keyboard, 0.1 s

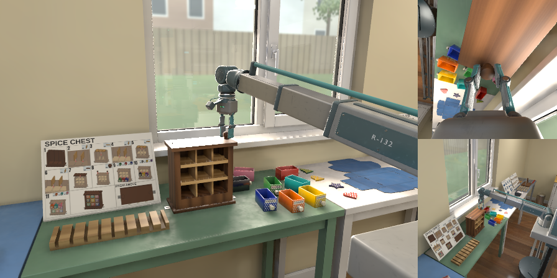R 70 240 1117, 0 100 0, -73 0 68, 28. Base. Camera 1318, 0 23 97, 100 0 0

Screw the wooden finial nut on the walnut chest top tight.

> f1 e13 x15
